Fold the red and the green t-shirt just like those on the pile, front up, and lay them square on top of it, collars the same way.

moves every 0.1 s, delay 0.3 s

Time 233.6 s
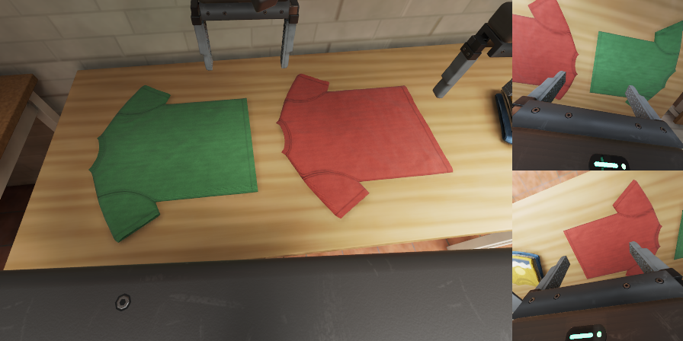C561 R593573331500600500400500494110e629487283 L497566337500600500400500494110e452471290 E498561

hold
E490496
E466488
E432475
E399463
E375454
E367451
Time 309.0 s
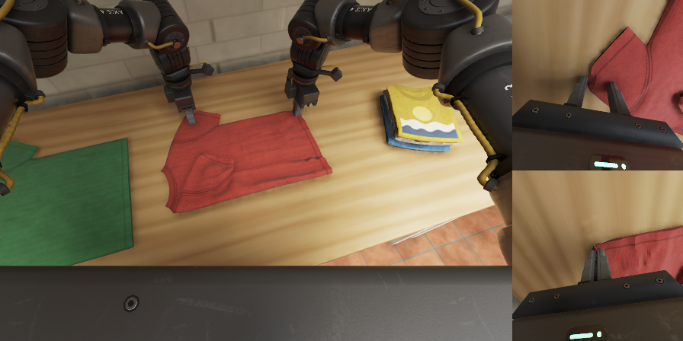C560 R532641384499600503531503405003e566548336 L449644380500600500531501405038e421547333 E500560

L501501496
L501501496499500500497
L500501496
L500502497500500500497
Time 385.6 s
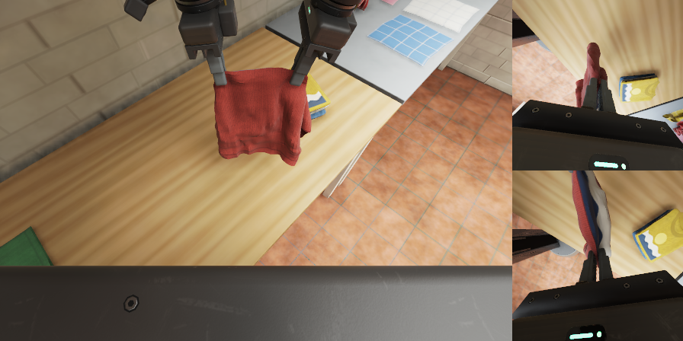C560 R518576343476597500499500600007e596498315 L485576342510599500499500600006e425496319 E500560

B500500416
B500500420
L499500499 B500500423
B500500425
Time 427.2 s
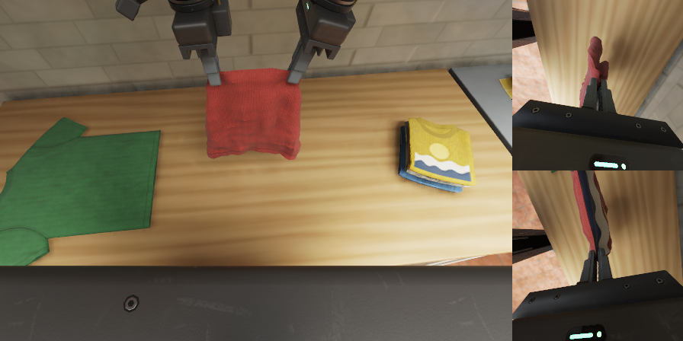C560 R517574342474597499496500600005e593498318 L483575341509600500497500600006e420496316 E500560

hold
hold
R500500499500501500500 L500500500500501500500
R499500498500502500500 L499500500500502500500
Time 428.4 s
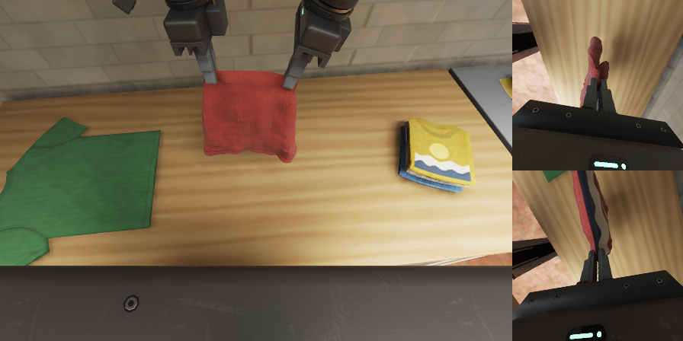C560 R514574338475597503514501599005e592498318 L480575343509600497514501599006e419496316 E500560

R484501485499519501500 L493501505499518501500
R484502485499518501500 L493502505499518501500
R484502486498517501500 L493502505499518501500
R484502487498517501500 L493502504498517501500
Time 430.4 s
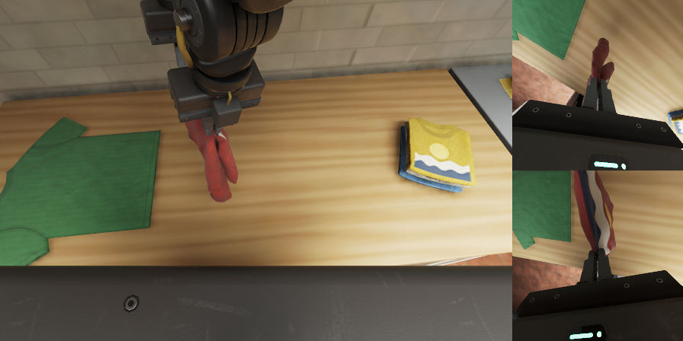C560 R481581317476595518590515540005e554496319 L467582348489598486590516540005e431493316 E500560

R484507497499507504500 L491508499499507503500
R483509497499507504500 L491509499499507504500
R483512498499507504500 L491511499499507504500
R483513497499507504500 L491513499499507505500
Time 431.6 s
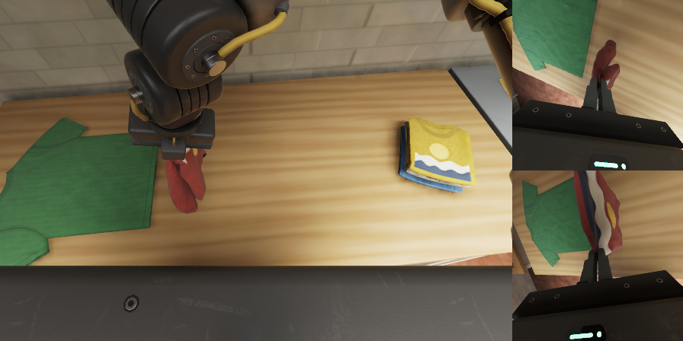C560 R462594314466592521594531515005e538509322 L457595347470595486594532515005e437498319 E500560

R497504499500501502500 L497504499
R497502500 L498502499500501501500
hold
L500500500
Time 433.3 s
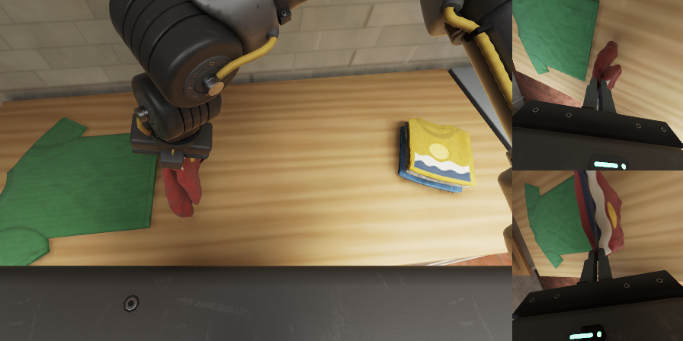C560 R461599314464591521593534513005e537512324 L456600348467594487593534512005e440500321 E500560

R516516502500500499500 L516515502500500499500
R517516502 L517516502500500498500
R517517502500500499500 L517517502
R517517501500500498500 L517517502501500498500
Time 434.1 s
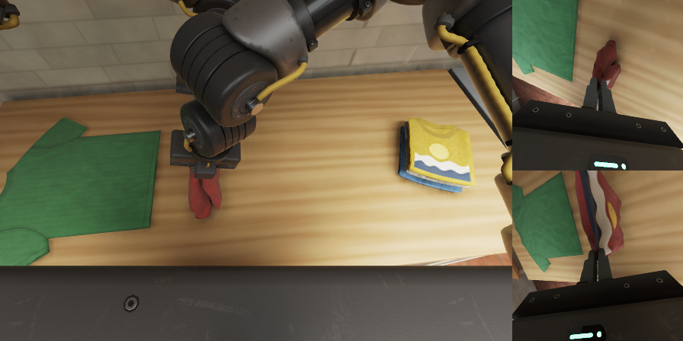C560 R473611315467592521594531513005e543520328 L468612349471595487594531513005e448512326 E500560

R518517502500500496500 L518517502500501496500e508512503
R517517502500500496500 L517517502501500496500e507515504
R517517502500500497500 L516517501501500497500e507516504
R517517502501500497500 L517517502501500497500e507515503
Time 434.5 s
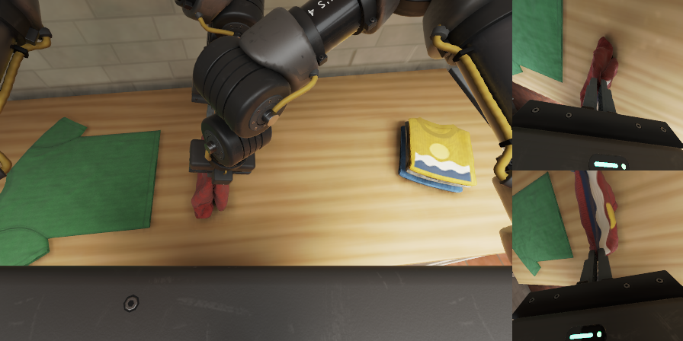C560 R480617316470593522595528513005e545524330 L475618350474596488595528513005e451518328 E500560

R517517502501500496500 L517517502500500496500e505517504
R517517501501500496500 L518517502500500496500e502522505
R517516501500500496500 L517517501501500496500e503520504
R517517502500501496500 L517517501501500496500
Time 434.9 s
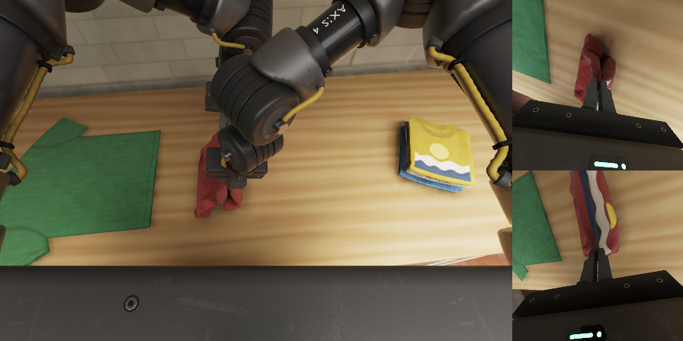C560 R487624317474594523596523514005e547528332 L482625351478597489596523513005e454525329 E500560

R517517502500501496500 L517517502501500496500
R517517501501500496500 L517517502500501496500
R517517501501500496500 L516518502500501496500
R516518502501500496500 L517517502501500496500
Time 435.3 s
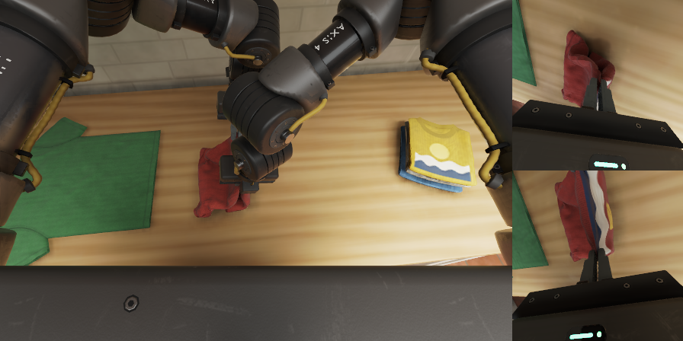C560 R493631318479595523597518513005e549533333 L489632351483598489597518514005e456532331 E500560

R516518502500500496500 L516517502501500496500e505521501
R517518502500500496500 L517517502501500496500e504524501
R517517502500500497500 L517518501500500496500e506522500
R516517502501500496500 L517518501501500496500e508515499
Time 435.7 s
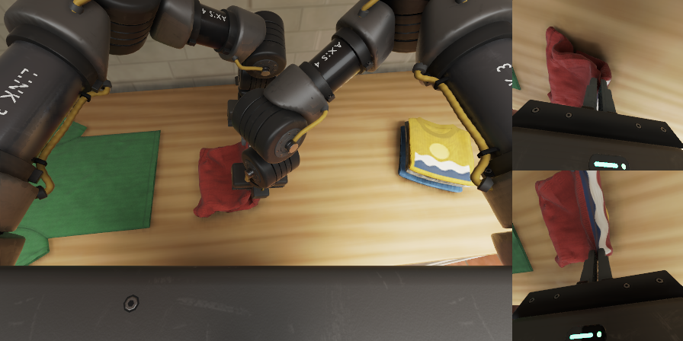C560 R500638319484596524598513514005e550538334 L496639353488599490598513513005e459539331 E500560

R515517501501500496500 L516517501501500496500e507515498
R514516501501500496500 L514516501501500496500e506513498
R513513501500500497500 L512513502500500496500e504513498
R511511501500501497500 L511511502501500497500e503514499
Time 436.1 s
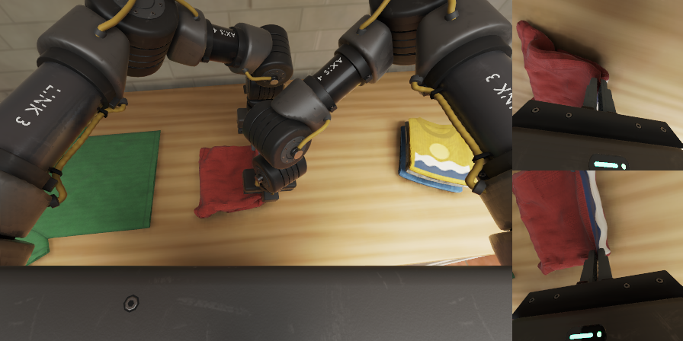C560 R506645319489596525599508514005e551543334 L502647353493599490599508513005e462547331 E500560

R509510501 L510510501e503516498
R507507501500500498500 L507507501501500498500
R505505500 L504505500
R503503500 L502503500
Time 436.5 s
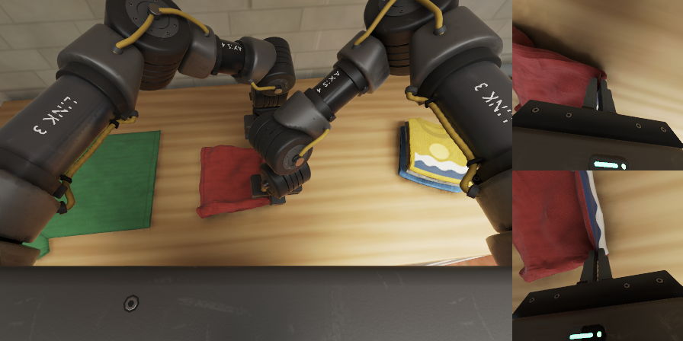C560 R511650320493597525599503513005e552546335 L507651354498600491599503514005e464552330 E500560

hold
hold
hold
L500500500
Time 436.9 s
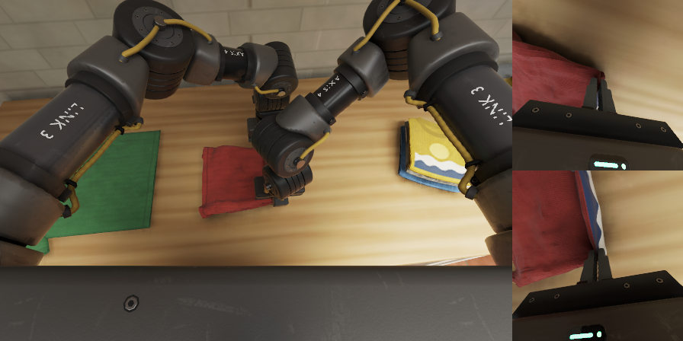C560 R513653320494597525599502514005e554548335 L509654354499600492599502514005e464554330 E500560

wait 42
R500500499500500499510 L500500500499500499510
hold
R500500500
R500500501500501499513 L500500500500501499508
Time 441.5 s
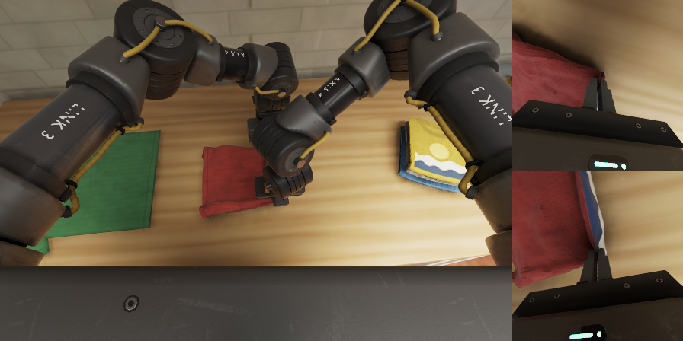C560 R513653320494597525599502514005e553548335 L509654354499600491599502514010e464554330 E500560

R500500500499501499500 L500499500499501499500
R500500500499501499506 L500499500499501499507
hold
hold
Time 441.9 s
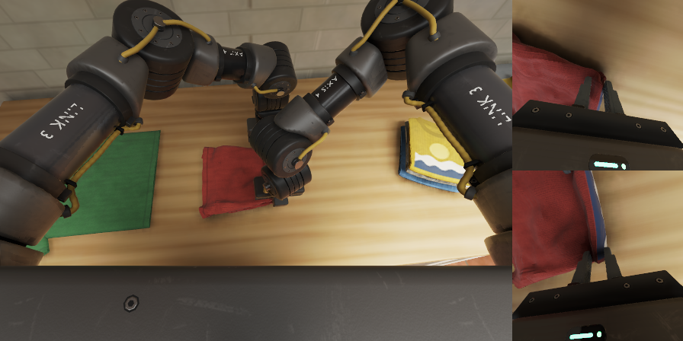C560 R513653320496597525599501513024e552548335 L509654354501600490599501513023e463554330 E500560

R500498500 L500498499
R500497499e496494500 L500496499
R499493499 L500493500
R499490499 L499491501
R498486499 L498487502
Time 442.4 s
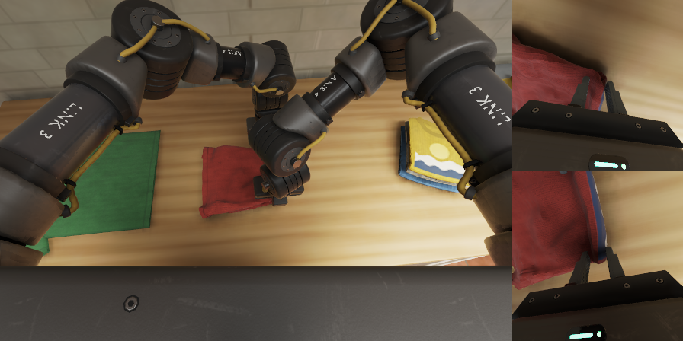C560 R513652320497597525599500512030e552547335 L509653354501599490599500512030e463554330 E500560

R498484500 L498485502
R496484500 L497484503
R496485499 L495484504
R494489499499500499500 L493485505
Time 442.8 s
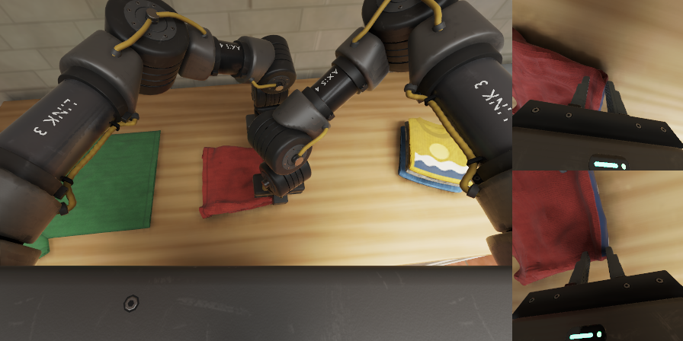C560 R513648320496597525599501512030e551542334 L508649355501599490599500512030e462550331 E500560

R494493500 L493487505
R491496501498500500500 L491488506
R489497501498500500503 L488488508499500500503
R485498502498500500500 L484489510
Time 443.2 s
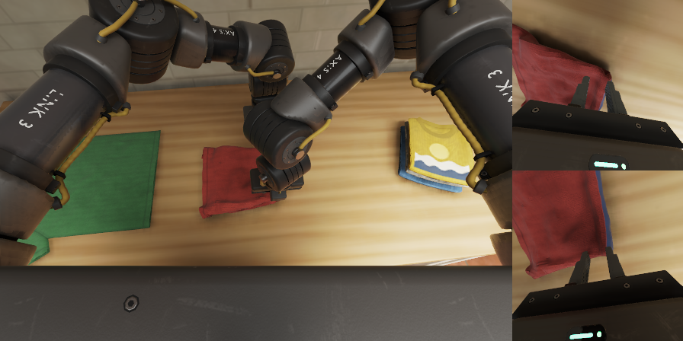C560 R511643320497597524599500512030e549538334 L506643356501599490599500512030e459546331 E500560

R482499503498500500500 L481489512
R479499503497500500500 L477490512
R477498504497500500500 L475491513
R476498505497500500500 L474491513
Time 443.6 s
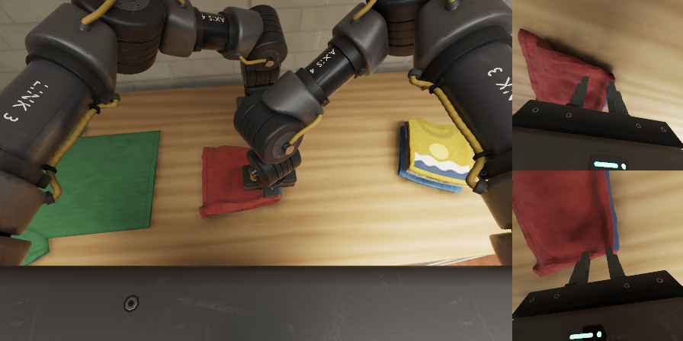C560 R506642320497598521599500512033e547537333 L501638360501599489599500512033e455543332 E500560

R476499505498500499503 L473492513
R477500505498500500500 L472493512
R478500505498500500500 L472494510500500500503
R480500506497500500500 L473495509
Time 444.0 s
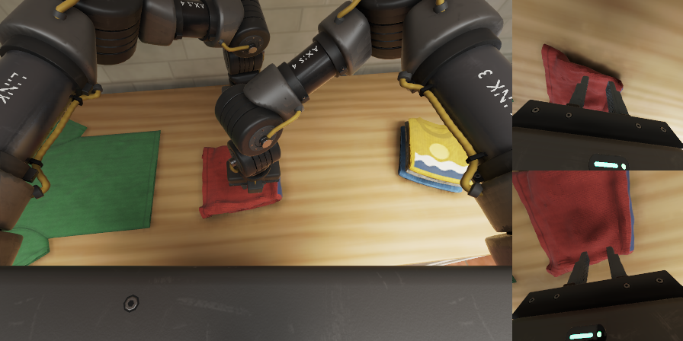C560 R497641322498598517599500512036e542538332 L491635365501599489599500512033e448540333 E500560

R481500506497500500500e488498496 L475496507
R482501506497500500500e488500496 L475496505
R483502506497500500500e488503496 L474496505
R484504505497500500500e491514498 L472497504
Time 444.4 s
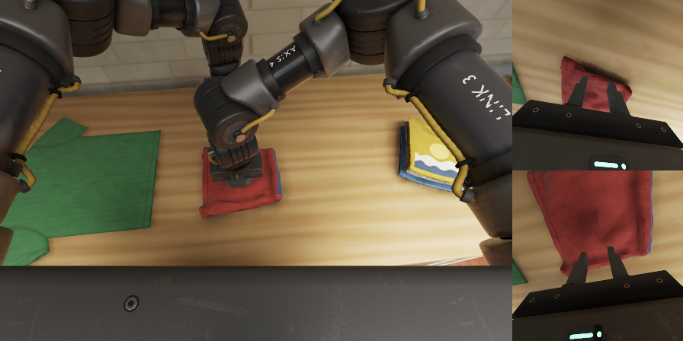C560 R488641324498599514599500512036e537539330 L480633368501599489599500512036e440538333 E500560

R485506506497500500500e494518499 L472498504
R485507507497500500500e492516498 L471497504
R485508507497500499500e488513496 L472498504500500500503
R484508507497500500500e487510495 L471497504
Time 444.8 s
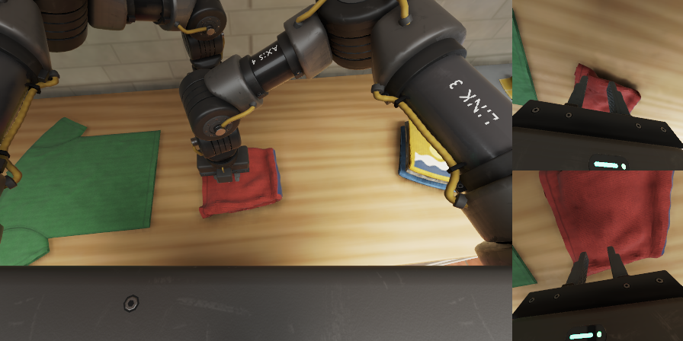C560 R481643326499600510599500512036e533543330 L469631370501599489599500512036e432536333 E500560

R485511507497500500500 L470499502
R486510508497500500500 L471498502
R488511507497500500500 L473499501
R489509506498500500500 L477499500
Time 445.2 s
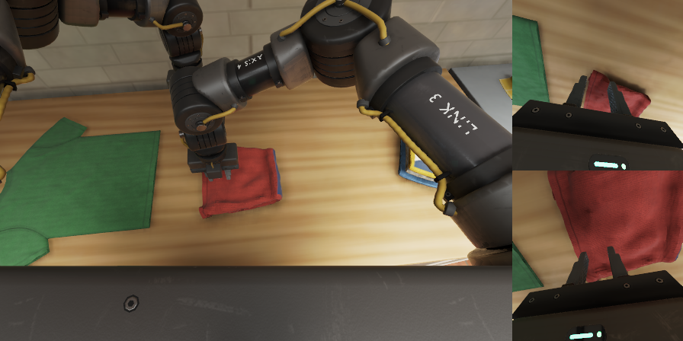C560 R475646329499600505599500512036e528547327 L458631371501599489599500513039e424535332 E500560

R492507505499500500500 L481499500
R494505503499500500500 L487500499
R497503502 L491500500
hold
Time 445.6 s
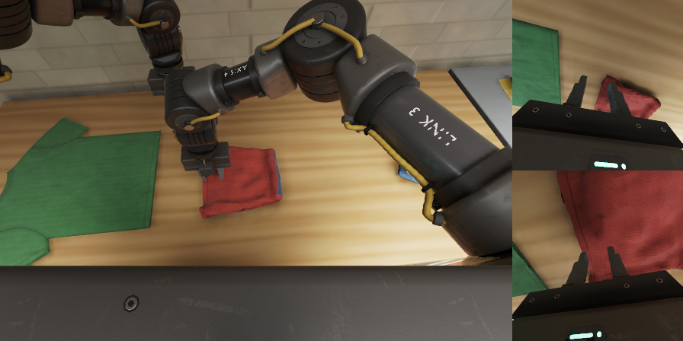C560 R470650332500600501599500512036e523551325 L447630372502599489599500513039e417534330 E500560

L499499500
R500500500
hold
R500500500
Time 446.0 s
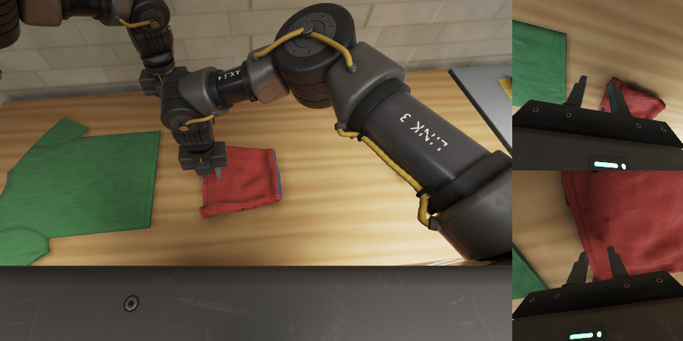C560 R469651333500600500599500512036e522552324 L444630372501599489599500513039e415534330 E500560

hold
R501502500
R501503500500500500503e501507501
R501505500
R500506500
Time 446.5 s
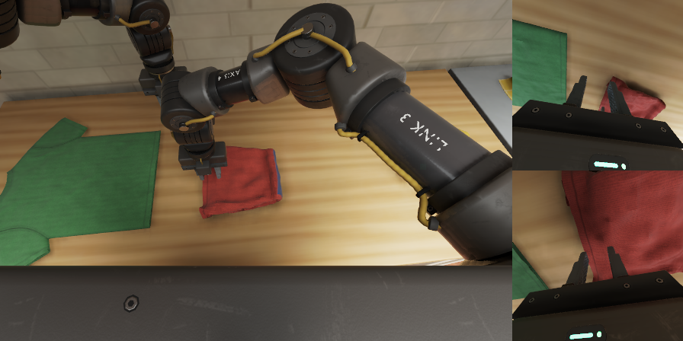C560 R469651333500600500599500512036e522552324 L444630372501599489599500512039e415534330 E500560

R501507500
R500507500
R501506500
R500506500
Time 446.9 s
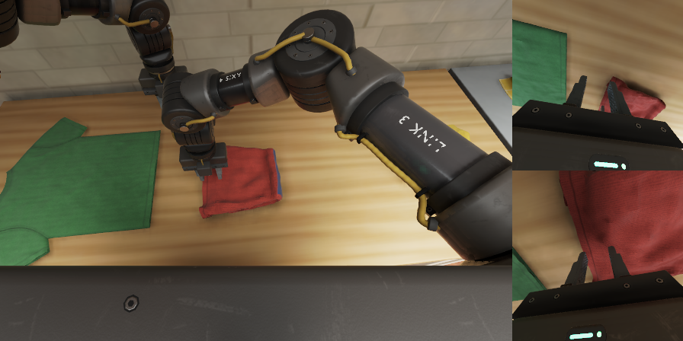C560 R469653333500600500599500512039e522555324 L444630372501599489599500512039e415534330 E500560

R501504500
R500503500
hold
hold
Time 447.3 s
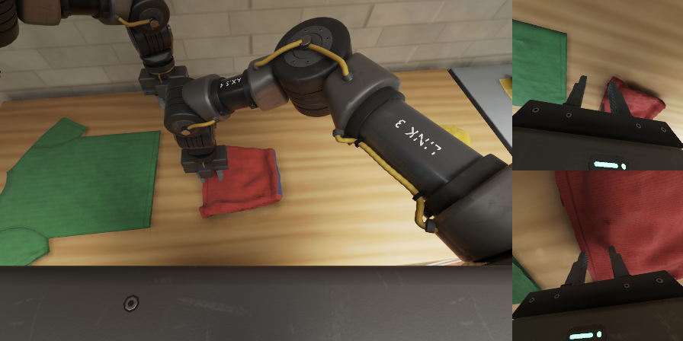C560 R469656333500600500599500512039e522557324 L444630372501599489599500512039e415534330 E500560

hold
R500501499
R500502499e501505500
R500503500
hold
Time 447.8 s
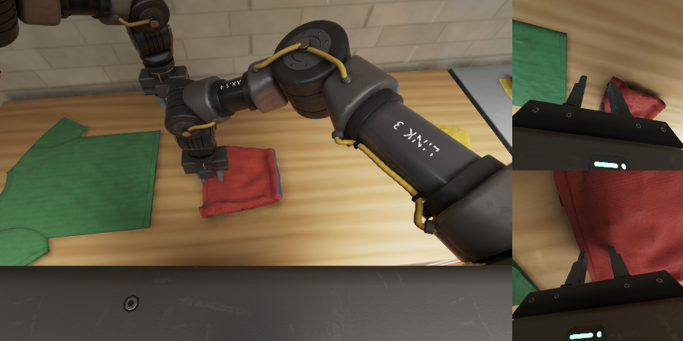C560 R469656333500600500599500512039e522557324 L444630372501599489599500512039e415534330 E500560

hold
R500499499
hold
hold
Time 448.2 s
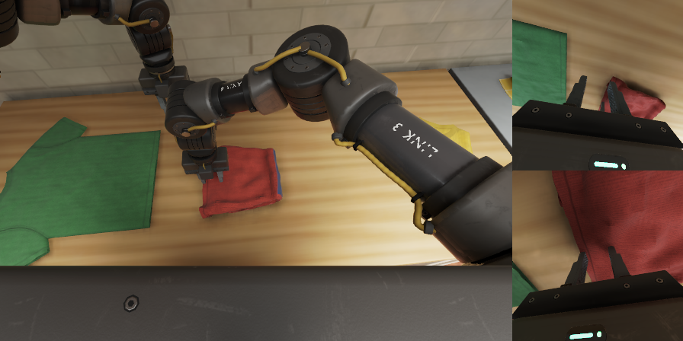C560 R469657333500600500599500512039e522558324 L444630371501599489599500512039e415534330 E500560

hold
R501501500
R501503500
hold
hold
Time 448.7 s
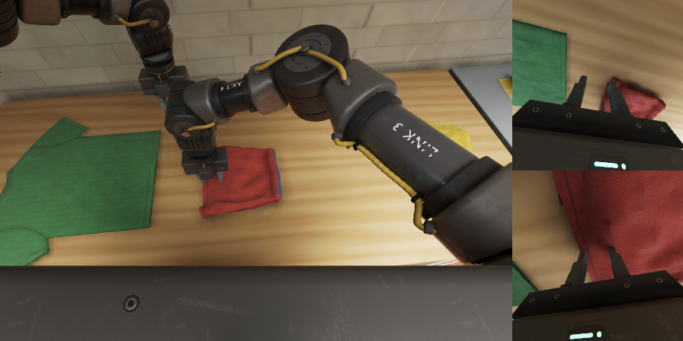C560 R469657333500600500599500512039e522558324 L444630372501599489599500512039e415534330 E500560

hold
R500501500
R500502500
hold
hold
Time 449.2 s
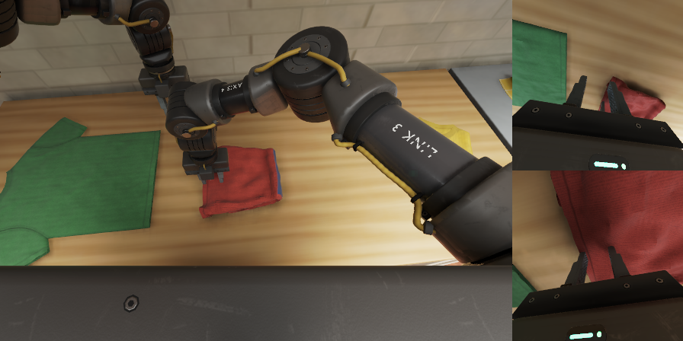C560 R470658333500600500599500512039e522559324 L444630372501599489599500512039e415534330 E500560

hold
R500501500
R500502500
hold
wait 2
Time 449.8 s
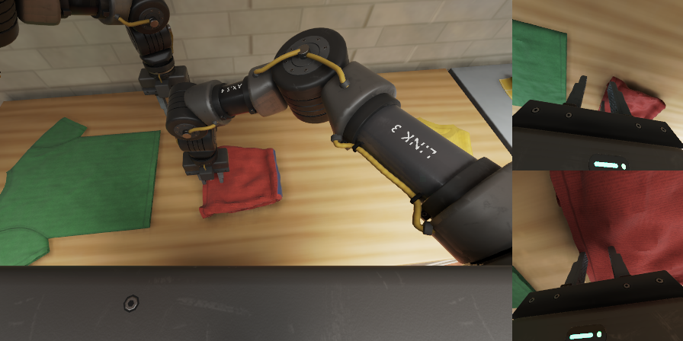C560 R469659333500600500599500512039e522559324 L444630372501599489599500512039e415534330 E500560

R500501500e502504500
R500502500e501506500
hold
hold
hold
